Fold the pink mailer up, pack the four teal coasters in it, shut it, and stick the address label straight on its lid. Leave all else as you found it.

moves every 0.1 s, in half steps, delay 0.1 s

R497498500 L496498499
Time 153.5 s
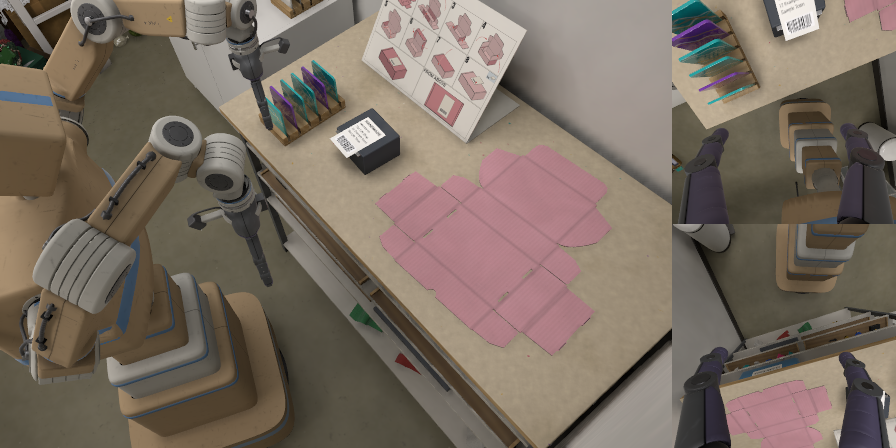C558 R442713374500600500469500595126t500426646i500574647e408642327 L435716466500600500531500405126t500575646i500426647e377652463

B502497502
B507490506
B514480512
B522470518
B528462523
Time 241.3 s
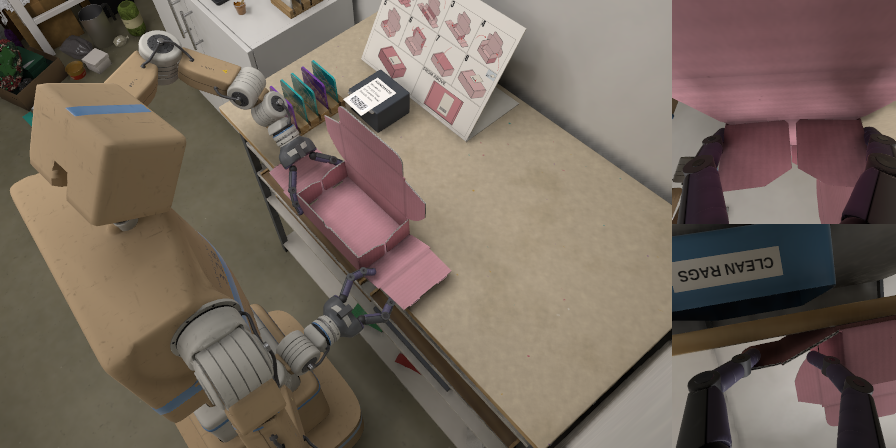C558 R496773380571517568435482573053t500465646i500534646e458761281 L462775444546567442579499562126t500591635i500429647e378703490

R499490501477498469500
R497490500477498469500
R497488500480498469500
R496486502479496470500
R496484504479496470500
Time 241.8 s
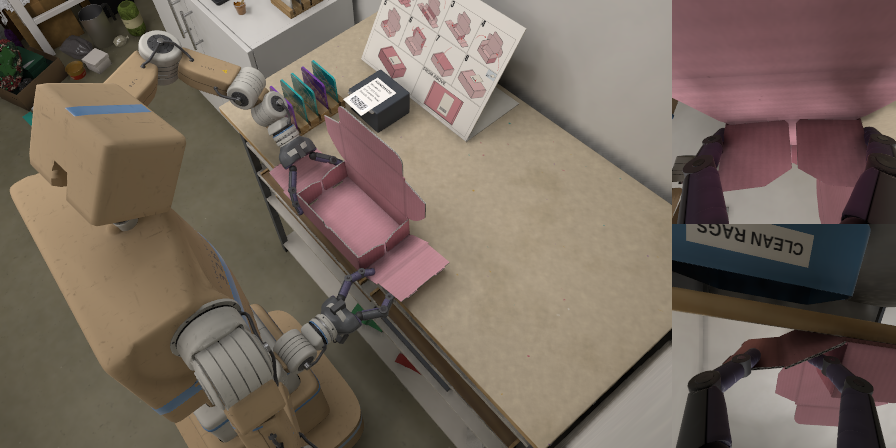C558 R496771380574511567433515572053t500465646i500535646e456762282 L462775444547567442579499562126t500591635i500429647e378703490

R496484504477494469500
R495484506477494469500
R495484506477494471500
R493484507479492470500t500501500
R492486509479490470500e521496500
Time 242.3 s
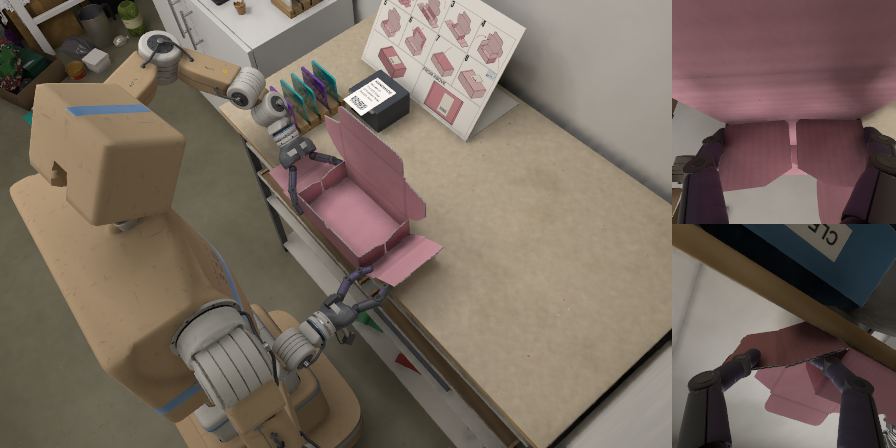C558 R495767382572505569437547562054t500465646i500536647e457762283 L462775444547567442578499562126t500591635i500429647e378703490

R491486510479490470500i500498500e524494500
R491486510479488470500 Lt500477510i500546504
R491488510480486469500
R489490512481484470500i500497500
R489490509482480475500
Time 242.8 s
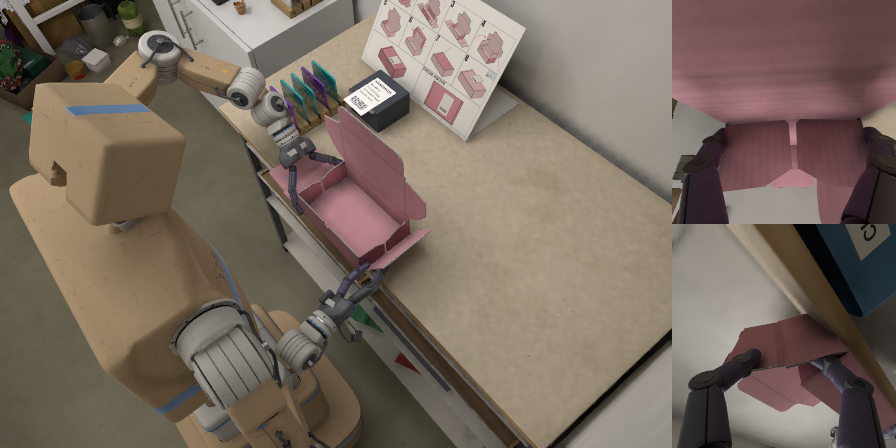C558 R492764386565499576449573545053t500465646i500535647e462760282 L462775444547567442578499562126t500591635i500429647e378703490

R489492503483474482500t500500501i500499500
R490494499485468492500
R491494492484466499500t500499500i500502500
R491494489485464502500i500503500
R492494488485464502500t500498499i500505500
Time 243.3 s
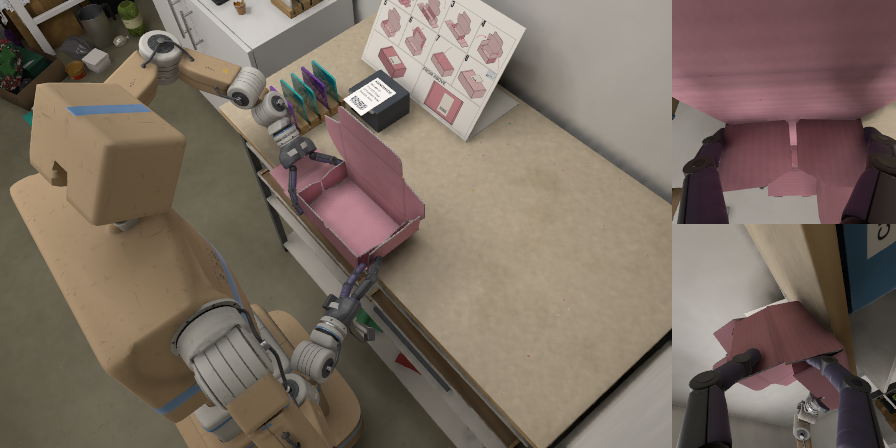C558 R489763386544505590448583521052t500464646i500533647e475750275 L462775444546567442579499561126t500591635i500429647e378703490

R495496488484466497500i500505500
R501496487482468490500t500497500i500506500
R505498488481472483500t500498500
R507498490482476478500t500497500i500502500
R505498491480478474500
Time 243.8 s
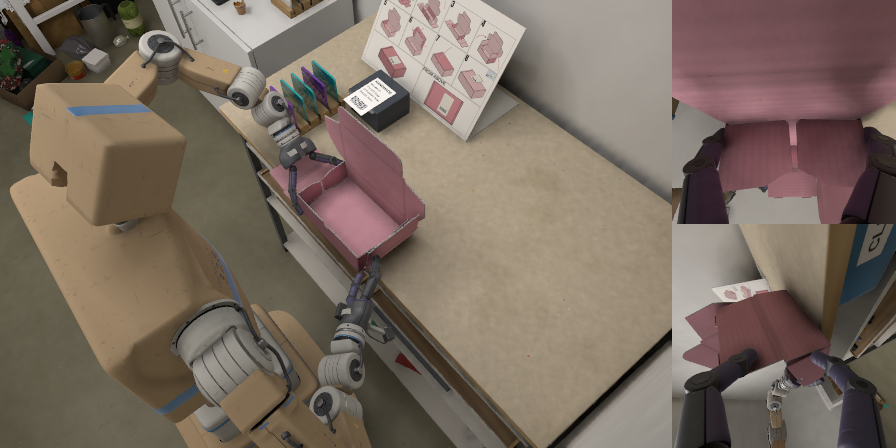C558 R489763384519517597453588493063t500460646i500540647e489731267 L462775444546567442579499562126t500591635i500429647e378703490

R507500493479482476500t500498500
R505500494479484473500
R505500497483486471500t500501500i500499500
R504498504497492470500t500505500i500494499
R505498510511498470500t500509499i500488498
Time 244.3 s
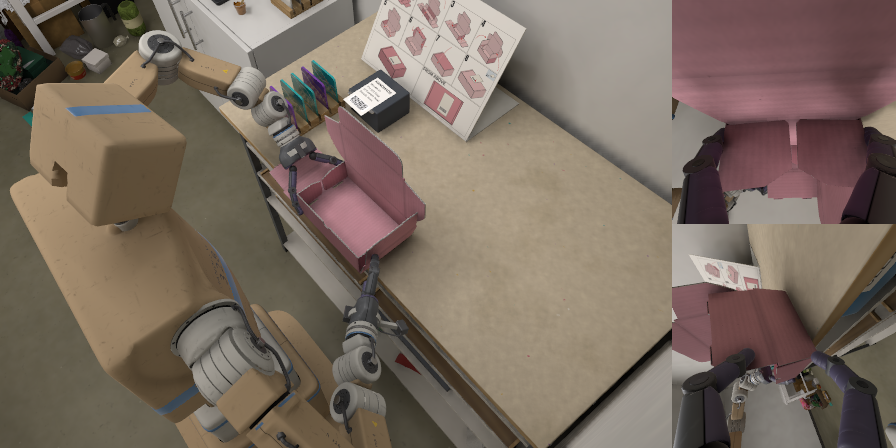C558 R491764382511529595477594474065t500458646i500540647e493721265 L462775444546567442579499562126t500591635i500429647e378703490

R506500514520500469500t500514498i500481497
R508498512521500471500t500499501i500504501
R506498508515500481500t500494501
R500498503t500491501
Rt500494500
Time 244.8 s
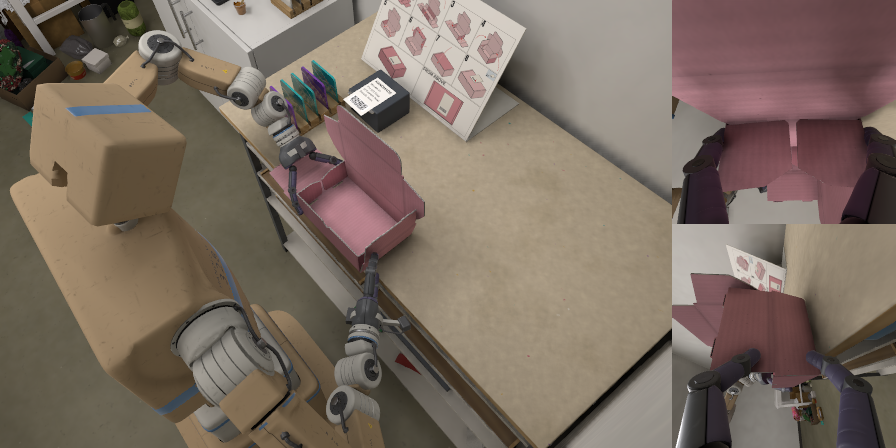C558 R493764385515513598499599487056t500463646i500535647e491729267 L462775444546567442579499562126t500591635i500429647e378703490

hold
R497496503499500499500
R498492514492496488500
R499488526485492478500
R498486533478490477500t500500501
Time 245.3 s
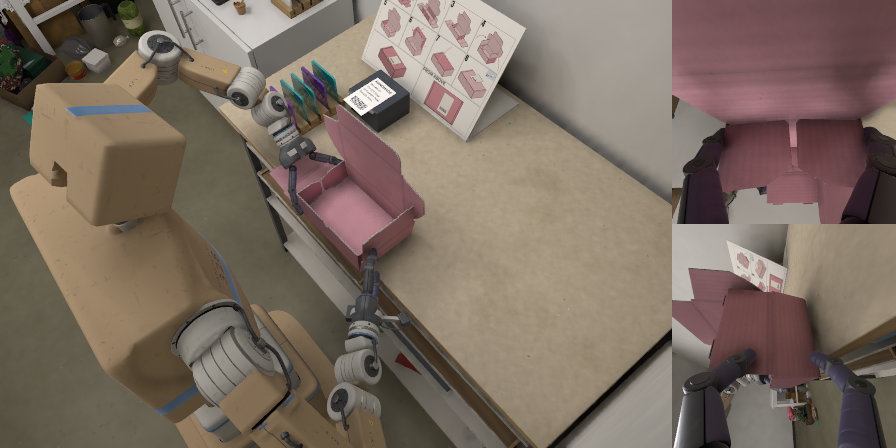C558 R493763387514515598505599484062t500459646i500538647e491729268 L462775444546567442579499562126t500591635i500429647e378703490

R498486533472492480500
R499488531471492479500t500501501e534484534
R503492532471490479500t500501500
R506494535471490479500
R508494536471490479500
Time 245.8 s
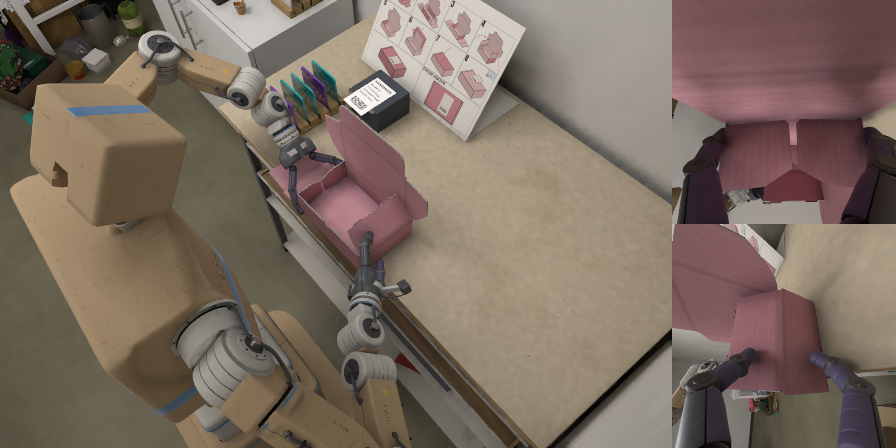C558 R494761395511536593525589462061t500460647i500538647e498726275 L462775444547567442578500562126t500591635i500429647e378703490

R508498536471492479500t500501500
R512500538469492478500i500499500
R512500535469492478500t500505499i500493499
R513500533470492476500t500509499i500487498
R513502530473492473500t500515497i500479495
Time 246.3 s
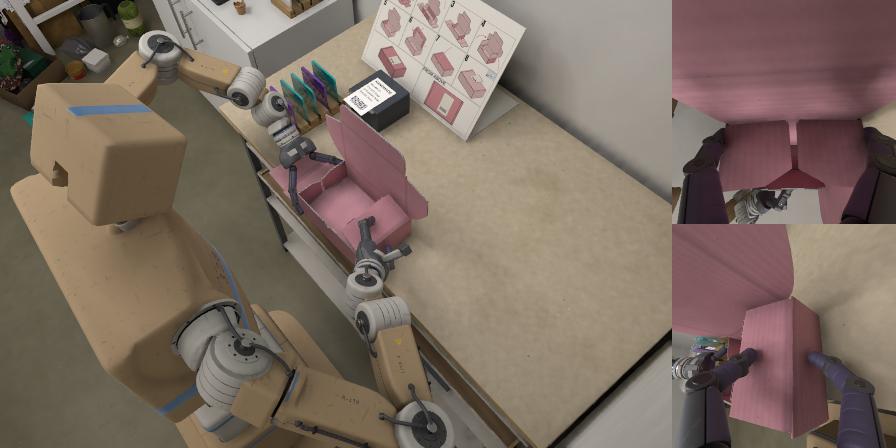C558 R497761404514555582545570445056t500462646i500534646e508722291 L462775444546567442578500562126t500591635i500429647e378703490

R513502528476494476500t500501500i500502500
R507502519485496484500i500505502
R500502508493498493500i500507502
Rt500497501
Ri500501500
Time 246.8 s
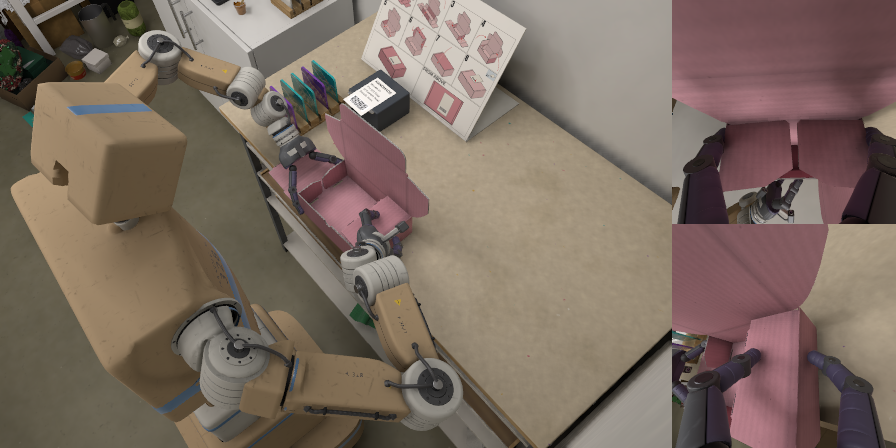C558 R499762409520563575557555439055t500465646i500536647e512718306 L462775444547567442578500563126t500592634i500430647e378703490

R497502500497500500500t500500501i500498499
R500508506491498492500t500505500i500492499
R505516510482494484500t500509498i500487497
R509524511476494479500t500515496i500479495
R508526510478496477500t500509498i500489498
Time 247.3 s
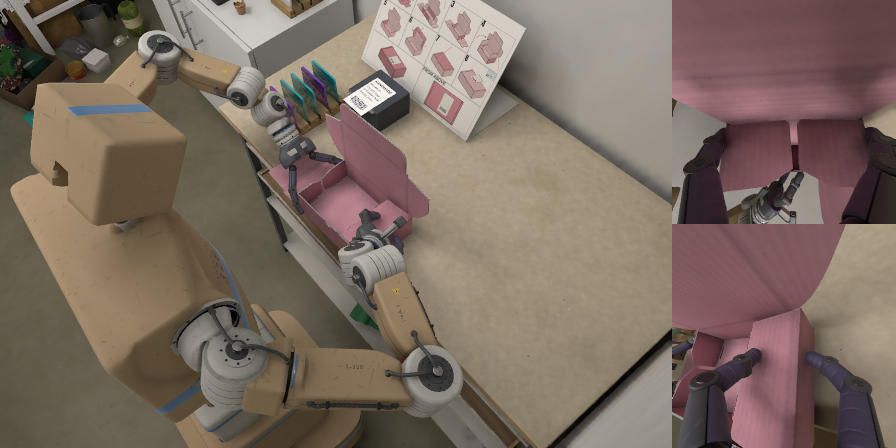C558 R500764410522567571563545437047t500467646i500530645e513716311 L462775444547567442578500563126t500592634i500430647e378703490

R506524508480496480500t500503500i500499501
R505522507485496487500 Li500543504
R507518504485498489500t500504500i500495500
R506514500484498488500t500506499i500491499 Lt500482509i500533505
R506512500482498487500t500507499i500491499 Lt500494503i500511503
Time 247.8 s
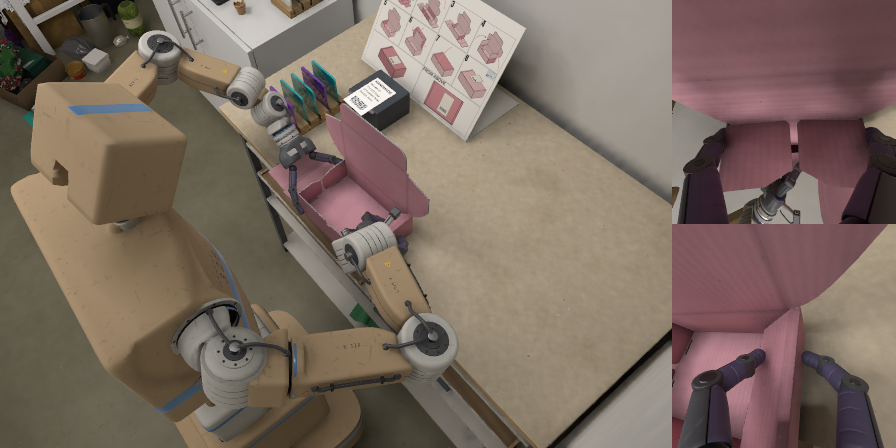C558 R503769411531573561570526433038t500472645i500526645e512714323 L462775444547567442577500563126t500592634i500430647e378703490

R506510500482498487500t500508499i500491498 Lt500501499i500499500
R506510500487498491500t500508499i500490498 L504498498503502497500t500503498i500497500
R506508500491498492500t500508499i500489498 L510496501t500504496i500495499
R506510505492506490500t500508498i500488497e492484539 L511496502503500497500t500505495i500483490
R506512511492514488500t500508498i500487497e482474565 L511496502501498499500i500483488
